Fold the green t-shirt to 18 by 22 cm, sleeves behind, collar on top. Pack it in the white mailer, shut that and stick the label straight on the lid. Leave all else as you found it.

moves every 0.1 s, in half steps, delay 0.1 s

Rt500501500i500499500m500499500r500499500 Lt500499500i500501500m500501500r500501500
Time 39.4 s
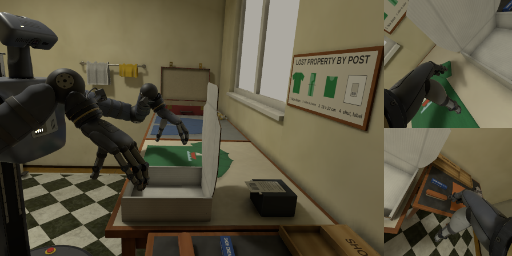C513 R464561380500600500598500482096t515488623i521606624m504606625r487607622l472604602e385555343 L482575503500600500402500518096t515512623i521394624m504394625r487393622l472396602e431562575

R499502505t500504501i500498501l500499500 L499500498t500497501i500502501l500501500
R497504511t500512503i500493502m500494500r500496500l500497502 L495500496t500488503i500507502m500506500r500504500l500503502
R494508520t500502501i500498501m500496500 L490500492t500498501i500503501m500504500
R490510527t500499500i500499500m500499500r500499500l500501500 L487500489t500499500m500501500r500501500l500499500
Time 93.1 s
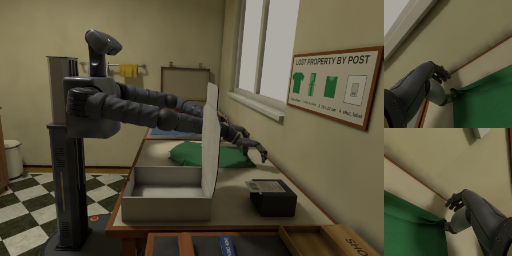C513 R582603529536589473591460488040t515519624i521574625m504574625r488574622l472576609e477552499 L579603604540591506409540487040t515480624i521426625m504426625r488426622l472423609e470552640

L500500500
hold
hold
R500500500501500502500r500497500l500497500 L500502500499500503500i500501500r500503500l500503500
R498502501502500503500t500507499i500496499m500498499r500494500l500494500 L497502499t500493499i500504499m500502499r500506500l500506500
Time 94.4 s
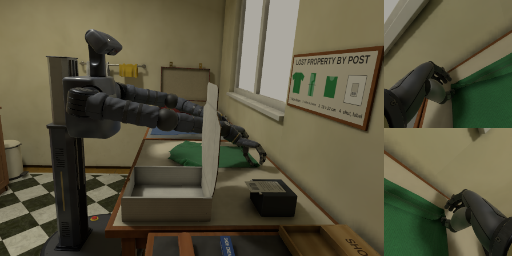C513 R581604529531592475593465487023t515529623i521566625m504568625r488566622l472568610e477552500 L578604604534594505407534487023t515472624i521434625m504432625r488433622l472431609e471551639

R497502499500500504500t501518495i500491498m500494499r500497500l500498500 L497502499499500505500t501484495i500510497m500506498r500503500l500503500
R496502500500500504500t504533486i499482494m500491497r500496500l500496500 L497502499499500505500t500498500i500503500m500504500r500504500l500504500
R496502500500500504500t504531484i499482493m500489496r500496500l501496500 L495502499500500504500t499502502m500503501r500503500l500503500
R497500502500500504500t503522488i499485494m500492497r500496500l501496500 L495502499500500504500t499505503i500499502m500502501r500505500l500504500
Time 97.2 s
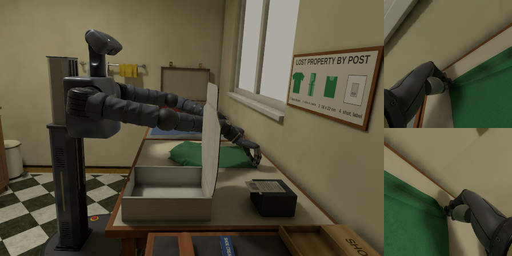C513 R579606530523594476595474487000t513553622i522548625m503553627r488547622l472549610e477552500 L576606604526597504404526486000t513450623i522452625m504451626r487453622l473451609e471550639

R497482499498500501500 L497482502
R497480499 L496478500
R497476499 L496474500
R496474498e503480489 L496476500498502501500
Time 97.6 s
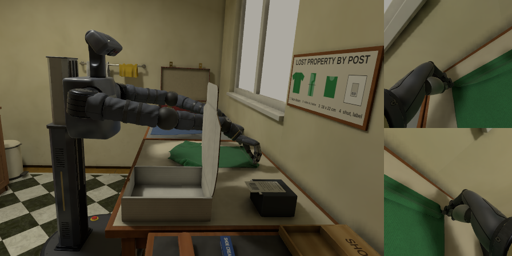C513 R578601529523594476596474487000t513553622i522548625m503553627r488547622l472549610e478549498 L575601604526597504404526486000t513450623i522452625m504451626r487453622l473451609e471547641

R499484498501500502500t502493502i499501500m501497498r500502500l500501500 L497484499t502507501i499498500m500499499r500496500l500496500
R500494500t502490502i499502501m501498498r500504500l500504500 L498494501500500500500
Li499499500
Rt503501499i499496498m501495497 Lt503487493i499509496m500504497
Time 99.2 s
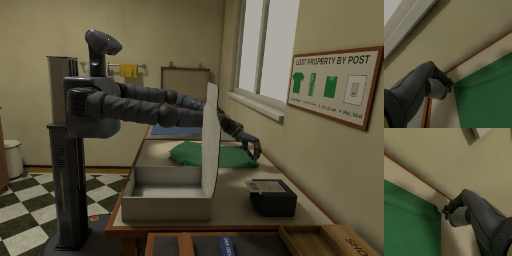C513 R578599530523594477595473487000t512542622i524553626m502555626r488554622l472555610e478547496 L573599604526596503405527487000t513459623i523448626m502446626r487447622l472445609e470545642

R490506506504494491500t501494501i499505499r500505500l500506500 L487506487501502490500i499493499m501495500l500494500
R490508506504492491500t501494501i499507500m501505499r500506500l500508500 L489508486501502490500t501506501i499492500m501494500r500494500l500493500
R492510507505492490500t501496501i498503499 L491510485501504490500i499494500
R494512509506490487500t501495501i498504499m500506500r500506500l500506500 L494510487502504487500t501506501i499494500m500495500r500494500l500494500
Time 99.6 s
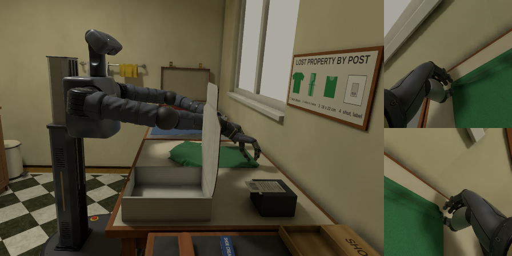C513 R576600531532593481594466491019t513530624i524565627m503563626r488563622l473565609e478549488 L571600601534594504407534489018t514470624i522437626m504437626r487437622l472436609e468548645

R494514509505490485500 L496514489503504486500
R494514509508488486500t501495500i499505499m501505499r500505500l500505500 L498516489502506487500t501504500i499495499m500495499r500494500l500494500
R495514508508488486500t501497500i499503499m501503499 L501514490500506488500
R499510505505490490500 L504510491500506488500
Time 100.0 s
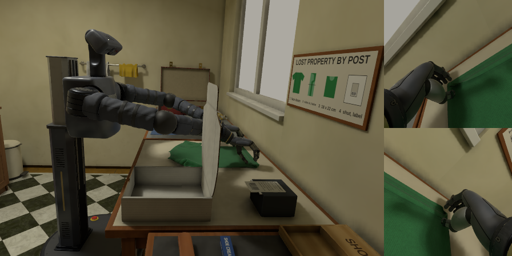C513 R575603533541590487591458496027t514526624i522568626m503568626r488568622l473570609e477552483 L570603598542591504410542492027t515474625i521432626m503432626r487432622l472430609e467551646

R504504507505490492500r500501500 L506502491499504491500t500501500
R511500507504492495500 L510500494501504495500
R516500504505494497500 L516500495501504497500
R519500505503494498500 L520500498501504497500
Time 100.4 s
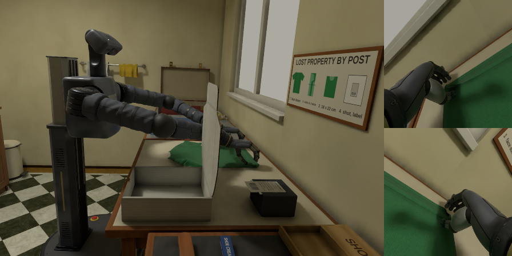C513 R576604535548588494588452501031t514524624i521570625m504570625r487570622l473572609e476554481 L572604597548588502412548496031t515476624i521430625m504430625r487429622l472428609e467554645

R522498505502494496500 L521498499500502496500e510498485
R521498508502494496500 L520498498500502496500
R520500506502494496500 L519498496501504497500
R518500506503494498500 L517500494501504497500
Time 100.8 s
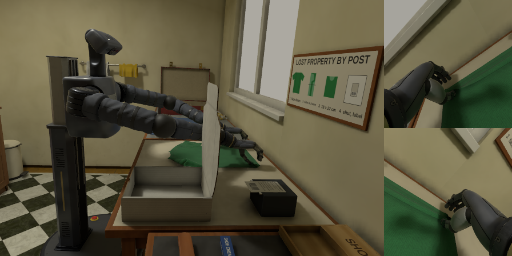C513 R581604537550587498587450504031t514524624i521570625m504570625r487570622l473572609e476555484 L577604596550587501413550498031t515476624i521430625m504430625r487429622l472428609e469554642

R516500507503494498500 L517500494499504498500
R516498507502494496500 L516500495499504498500
R516498507502494496500 L516498495501504497500
R515500510502494499500 L516498492501504497500
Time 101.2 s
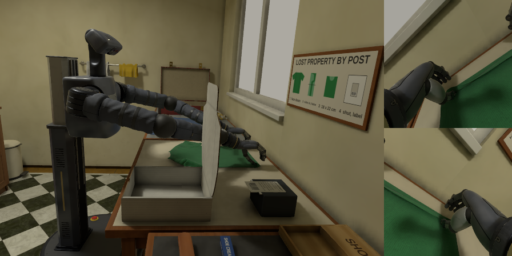C513 R585603538552586503585448507031t514524624i521570625m504570625r487570622l473572609e477556488 L581604595551586500414551501031t515476624i521430625m504430625r487429622l472428609e470555638

R517500509502494499500 L518498491501504497500
R516500507502494499500 L516500495499504498500
R514500508502496499500 L513500494499504498500
R510498505501496497500 L511500496
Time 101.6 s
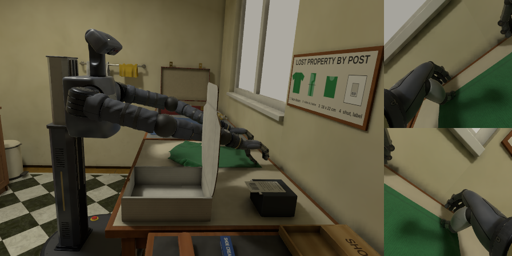C513 R588604540552585506585448510031t515524624i521570625m504570625r487570622l473572609e477556492 L584603593552585498415552503031t515476624i521430625m504430625r487429622l472428609e471555635

R506498506 L510500497
R505500501 L505500497
R503500501
hold
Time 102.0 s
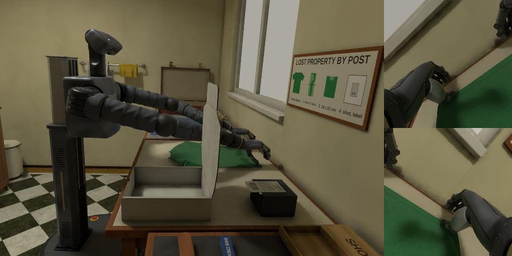C513 R590604541553585507584447512031t515524624i521570625m504570625r487570622l473572609e477557496 L586604592553585497415553504031t515476624i521430625m504430625r487429622l472428609e472555633

hold
L500498500500502500500
hold
hold
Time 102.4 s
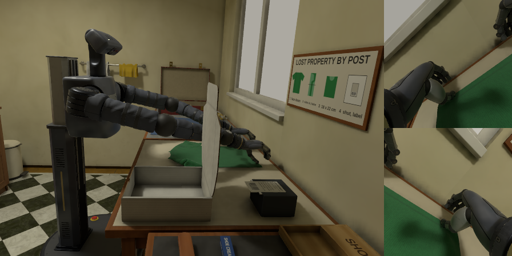C513 R590604541553585507584447512031t515524624i521570625m504570625r487570622l473572609e477557496 L586603592553585497415553504031t515476624i521430625m504430625r487429622l472428609e472555633

R500496500 L500496500
R500486500e502482499 L500488500e500486500
R500472500e502466499 L499474498e502470499
R498460501e501460497 L499458498e500460500
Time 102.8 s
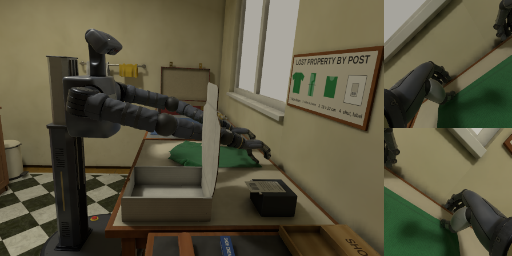C513 R590601541553585507584447512031t515524624i521570625m504570625r487570622l473572609e477553496 L587602592553585497415553505031t515476624i521430625m504430625r487429622l472428609e472552633

R497452499e501456495 L498450501e499456503
R500450500e501454495 L498452501e499456503
R500460500e501462497 L500462500e500462500
R500468500e500468500 L500468500e499466498
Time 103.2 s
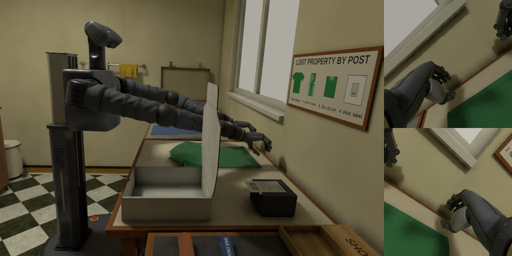C513 R590591541553585507584447512031t515524624i521570625m504570625r487570622l473572609e477544495 L586591592553585497415553505031t515476624i521430625m504430625r487429622l472428609e472543634

R500468500e498466501 L500468500e499466498
R500462500e500462500 L499464498e499464498
R498460501e499462498 L499460498e500462500
R500460500e499462498 L500460500e500462500
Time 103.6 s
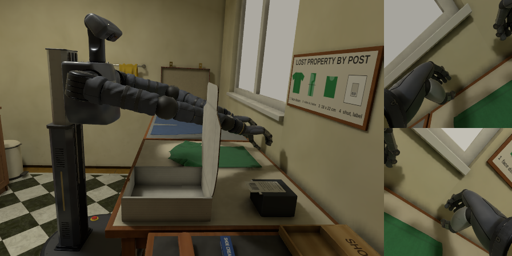C513 R590585541553585507584447512031t515524624i521570625m504570625r487570622l473572609e477538495 L586585592553585497415553505031t515476624i521430625m504430625r487429622l472428609e472537634

R499466498e500464500 L500466500e500466500
R500466500e500464500 L500466500e499464498
R500466500e498466501 L500464500e500464500
R500464500e500464500 L500464500e500464500
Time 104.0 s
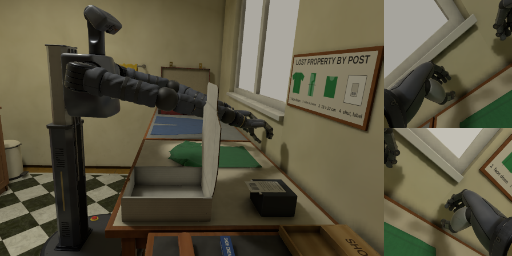C513 R590577541553585507584447512031t515524624i521570625m504570625r487570622l473572609e477530495 L586577592553585497415553505031t515476624i521430625m504430625r487429622l472428609e472529634

R500466500e500466500 L498468501e500468500
R500476500e498472504 L500476500e499472498
R500490500e497484507 L500488500e500484496
Le500498496
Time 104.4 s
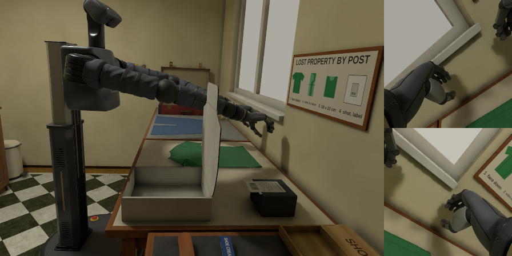C513 R590570541553585507584447512031t515524624i521570625m504570625r487570622l473572609e477523495 L586570592553585497415553505031t515476624i521430625m504430625r487429622l472428609e472522634

hold
hold
hold
R489498497499502503500t500499500l500501500 L488498500501498502500
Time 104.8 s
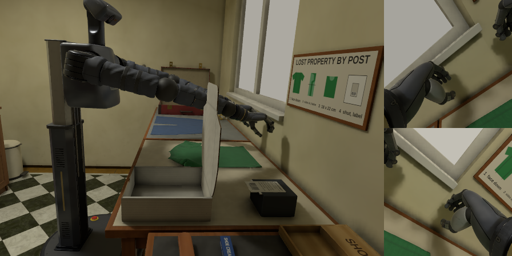C513 R590570541553585507584447512031t515524624i521570625m504570625r487570622l473572609e477522496 L586570592553585497415553505031t515476624i521430625m504430625r487429622l472428609e472522633

R475498497499504505500i500501500m500501500r500501500l500502500 L475498501500496504500t500501500i500499500m500499500r500499500l500499500
R460498496498506508500 L462498502500494507500
R449498496497508511500t501498500i500502500m500502500r500502500l500502500 L448498503500492512500t500502500i500498500m500498500r500498500l500498500e489482537
R439498495497508514500 L437500503499492514500r500499500e487476541
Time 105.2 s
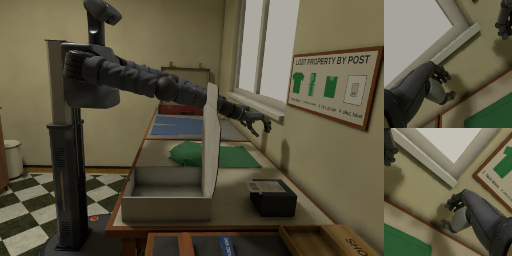C513 R585570541550587505586450510032t514523624i521570625m504571625r487571622l473574609e477521490 L582570593550587499413550502033t515477624i521429625m504429625r487428622l472427609e471521637

R430502493496508516500t500498500i500502500m500502500r500502500l500502500 L430502505499492517500t500503500i500498500m500498500r500498500l500498500e482480544
R428504492494508518500 L428504504499492517500t500502500e483484538
R429504494496508516500t500498500i500502500m500502500r500502500l500502500 L427506502500494516500t500502500i500498500m501498500r500498500l500498500e481484537
R429504494496506516500m500501500 L428506501500494516500
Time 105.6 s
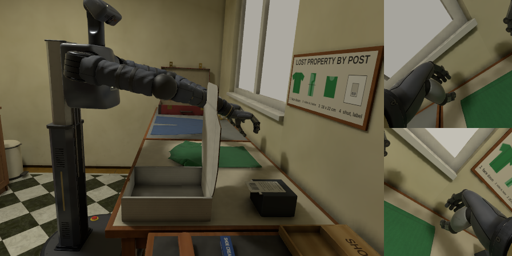C513 R570571539540592499591460505036t515521624i521573625m504573625r487573622l473576609e476517478 L566571594540592501408540496037t515479624i521427625m503427625r487426622l472425609e467517646

R429508494497504518500t500498500i500502500m500502500r500502500l500502500 L430506500499496514500t500502500i500498500m500498500r500498500l500498500
R431508495498504515500m500501500e494490471 L431506497499498514500
R431508495499502514500t500498500m500501500e494488471 L430508496499498514500t500502500
R429510494498500515500i500501500r500501500 L431510495499500514500
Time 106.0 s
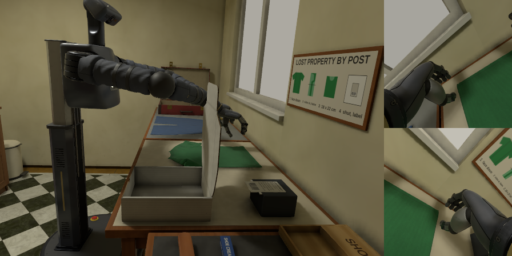C513 R553572538529596496596472502041t515519624i521575625m504575625r487575622l473578609e475515469 L548572594529596502404529493041t515481624i521425625m504425625r487424622l472423610e462515655

R428512492498498515500m500501500l500501500 L429512494500502516500m500499500r500499500l500499500
R426516493500496516500 L426516493500502516500e485490521
R424518494502494515500t500499500i500501500m500501500r500501500 L425518492500504516500t500501500i500499500
R424522494502492515500e487498466 L428522492499504514500
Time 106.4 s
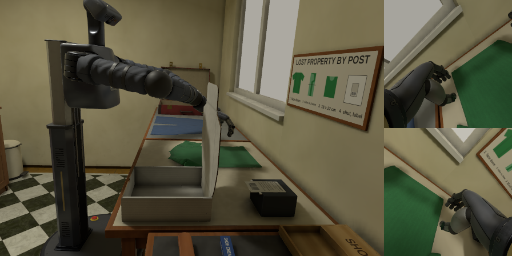C513 R538575536519598496598481504042t515518624i521576625m504576625r487576622l473578609e473515464 L534575593519598501402519494043t515482624i521425625m504424625r487424622l472422610e459514658

R426524493500490516500t500499500m500501500r500501500l500501500 L428526492499504514500r500499500l500499500
R429526494502490515500 L429528494499506514500
R430530496502492515500t500499500i500501500r500501500l500501500 L429530491499506514500t501501500i500499500m500499500l501499500
R434534495503492512500 L434534491500504512500
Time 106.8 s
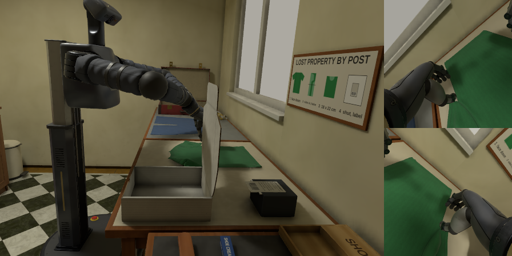C513 R519581535507600499599493511044t515517624i521576625m504577625r487577622l473579609e469517456 L516581591508600501400508498044t514483624i521424625m504424625r487423622l472421610e455516663

R439536495502492511500m500501500l500501500 L439536492499504510500t500501500m500499500r500499500l500499500e491508508
R445538494 L445538494500504507500t500501500
R452540494500498504500e490516487 L451540492500502504500
R458546497 L455548492499502503500
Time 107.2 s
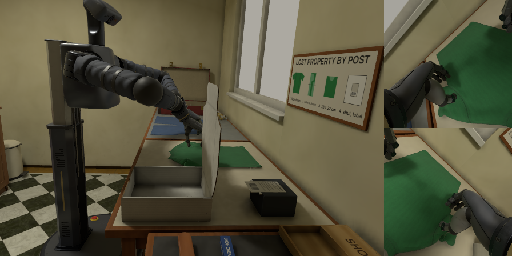C513 R508588534501600500599499515046t515517624i521577625m504578625r487578622l473580609e466520453 L504588589502600500400502501046t515484624i521423625m504423625r487422622l472420610e453518664

R464552498501498502500 L464552494
R471556499 L471556494
R478554499 L477554493
R486542499e496520505 L484542493
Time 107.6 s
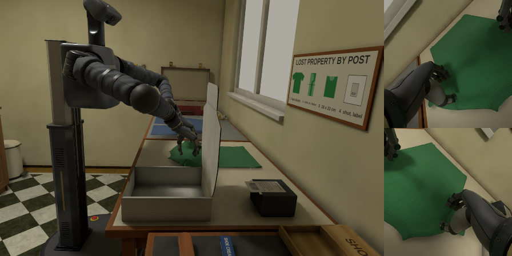C513 R499599534500600500599500516046t515517624i521577625m504578625r487578622l473580609e464527452 L496599588501600500400501501046t515484624i521423625m504423625r487422622l472420610e452525663

R491530501 L491530496
R496514500 L495516499
hold
hold
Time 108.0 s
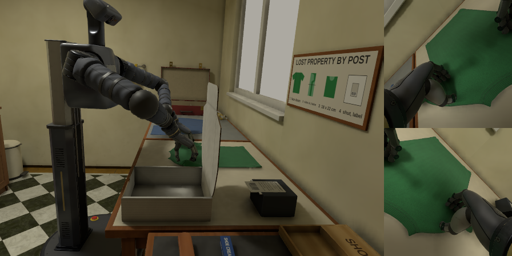C513 R497606534500600500599500516046t515517624i521577625m504578625r487578622l473580609e463530453 L493606587501600500400501501046t515484624i521423625m504423625r487422622l472420610e451529662

hold
R500500500
R500502500 L501500502
R500504500
R500506500
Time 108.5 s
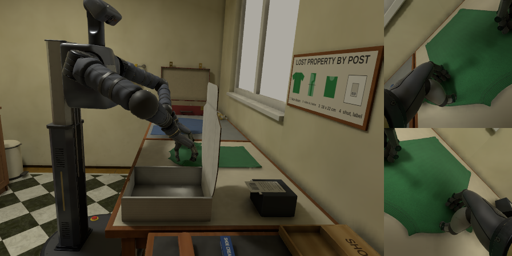C513 R497606534500600501599500516046t515517624i521577625m504578625r487578622l473580609e463530453 L493606587501600500400501501046t515484624i521423625m504423625r487422622l472420610e451529662

R500506500 L500502500
R500504500
R500506500 L499500498
hold
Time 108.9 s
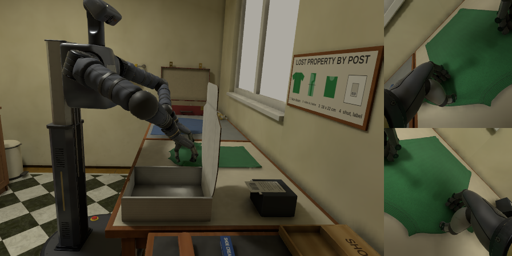C513 R497607534500600501599500516046t515516624i521577625m504578625r487578622l473580609e463531453 L493607587501600500400501501046t515484624i521423625m504423625r487422622l472420610e451530662

Rt501499500i500501500
R495506499 L498502501
R492504498 L493502500
R485504498 L487500501
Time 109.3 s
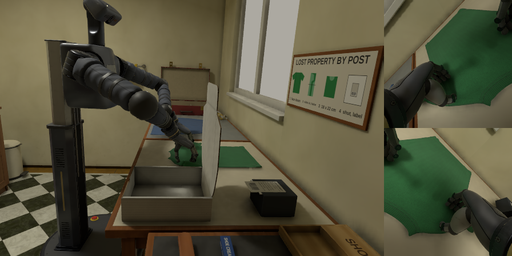C513 R497607534500600501599500516047t515516624i521578625m504578625r487578622l473580609e463531453 L492607587501600500400501501046t515484624i521423625m504422625r487422622l472420610e451530662

R479506496t500499501i499501501 L482500501
R474506495 L478502499501500502500
R474504495 L476502498
R473506493i500499499 L476502498
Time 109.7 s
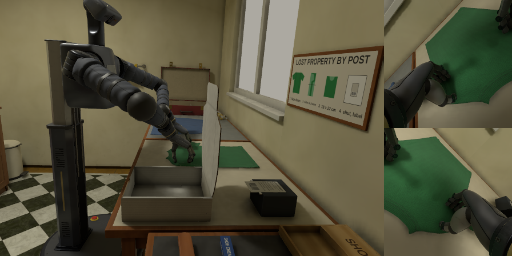C513 R492607533500600501599500516047t515517625i520579626m504579625r487578622l473580609e462532452 L488607587500600500400500502046t515484624i521423625m504422625r487422622l472420610e450531663

R473506493m500499500 L475502501
R471506494i500499500 L475502501
R471506494t500497500 L475502501
R471506494m500499500 L475502501
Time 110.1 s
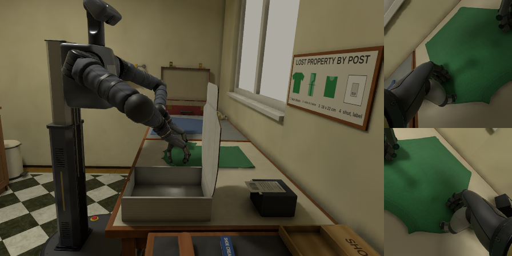C513 R488607532500600501599500516046t515517625i521578625m504578625r487578622l473580609e461533451 L483607587500600500400500502046t515483624i521423625m504422625r487422622l472420610e448532663

R471506494498502501500i501499500 L475502501i500499500
R471506494 L475502501t500501500
R473506493m500499500 L475504501
R473506493t500497499 L475502501t499502500m501500500
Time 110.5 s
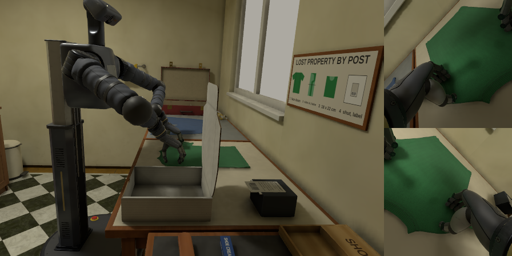C513 R482607532500600500599500515046t515516625i521578626m504578625r487578622l473580609e459535450 L478607587500600500400500502046t515483624i521422625m504422625r487422622l472420610e447533664

R473506493 L474502499i500500501
R474506495m500499500 L477504500
R478506495t499498500i499500499 L479502501t499502501
R481506495 L485504502499500503500i500501500
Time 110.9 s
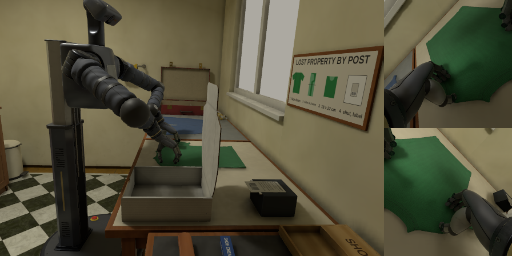C513 R477607531501600500599499515048t516514624i521578625m504578625r487578622l473580609e457537448 L472607587501600500400501502048t515484624i521421626m505422625r487422622l472420610e445535665

R486506497t499500501 L489504502i500502500m499501501
Lt500501500
R496504498
Li500502499
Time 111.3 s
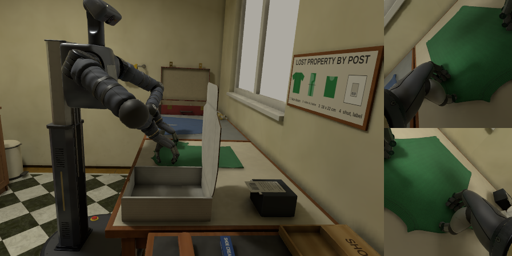C513 R475607531500600500599500515047t515516624i521578625m504578625r487578622l473580609e457538448 L471607587500600500400500502048t515485625i521422626m504422626r487422622l472420610e444535666

Rt499499500
Ri500500501
Rt498499500 Lm500501500
hold
Rm500499501 Lt500500499i500499500m500500499
Rt499500500i500499500m500499500r500498500l500498500 L498502501t500499499i500499500m499501499r500501500
R500494496500498500500m500499500r501500500l500499500 L500492500501502502500
R500480496498494501500t500502500i501498500m500498500r500499500l500498500 L503478501500504500500t500498500i500502500m500502500r500502500l500502500
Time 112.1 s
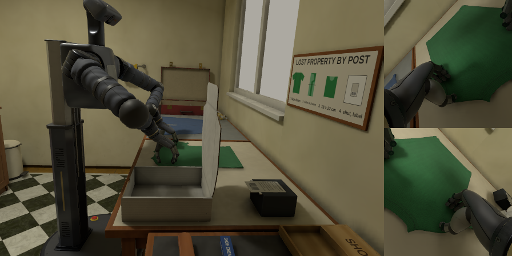C513 R475607531500600500599500516046t515516624i521577626m504577625r487577622l473579609e457538448 L471607587500600500400500502046t515484624i521423625m504423625r487422622l472420610e444535666

R504462495500492500500t501508499i500496499r500495500l500494500 L505462497500508500500t500491499i500505500r500505500l500505500
R506452494500488500500t502516497i500492499m500496499r500494500e504462484 L508452493500512500500t501480497i500510499m501504500r500505500l500505500
R505458492500484500500t502524494i500488497m500493498r500494500l500495500e503458477 L514456489502516499500t500500501i500501500m500501500r500501500l500501500
R507470489500480500500t499496501i500501501m499500500r500501500l500501500 L521466488502518499500t500506501m500501500r500499500
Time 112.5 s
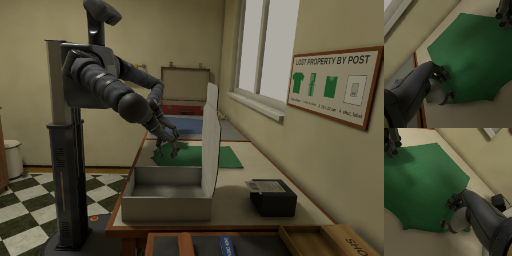C513 R476598529500600500597500523030t516528623i521571625m504574625r488572622l472574609e457532445 L472598586500600500400500509028t516471623i521430625m504426625r487427622l472425610e444531667

R509480488500476500500t499488503m500501501r500503500l500503500 L531474481502520499500
R510484485500472500500t499487503r500503500 L539478476502520499500t500502500i500500501m500501500r500501500l500501500e525474487
R509486483500470500500i500501500l500501500 L549482468503522498500i500501500r500501500e534474479
R508488481502470499500m500499500r500499500l500499500 L555484464505522497500i500502500m500501500r500501500
